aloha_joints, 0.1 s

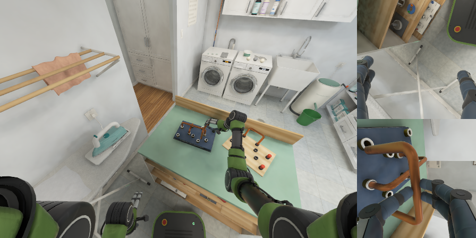R joints 11 26 83 19 -101 -67, 686 -191 1029, 43 75 -50, 24 44 87, 9, tips 0 -13 144, 12 13 146, -12 12 146. L joints 1 -53 141 0 -102 2, 182 224 912, 44 3 -90, -90 -5 -44, 126, tips 0 75 145, 12 -74 147, -12 -74 147. Torso joints 706. Base. Camera 112 2 1711, 68 2 -73, 4 -100 0
[0.025, -0.922, 2.465, 0.006, -1.783, 0.032, 1.00, 0.000, 0.075, 0.145, 0.012, -0.074, 0.147, -0.012, -0.074, 0.147, 0.201, 0.455, 1.445, 0.336, -1.766, -1.164, 0.07, 0.000, -0.013, 0.144, 0.012, 0.013, 0.146, -0.012, 0.012, 0.146, 0.706, 0.000, 0.000, 0.000]

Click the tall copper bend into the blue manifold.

[0.024, -0.923, 2.466, 0.006, -1.782, 0.032, 1.00, 0.000, 0.075, 0.145, 0.012, -0.074, 0.147, -0.012, -0.074, 0.147, 0.170, 0.495, 1.372, 0.347, -1.768, -1.266, 0.00, 0.000, 0.006, 0.135, 0.012, -0.003, 0.139, -0.012, -0.004, 0.139, 0.706, 0.000, 0.000, 0.000]
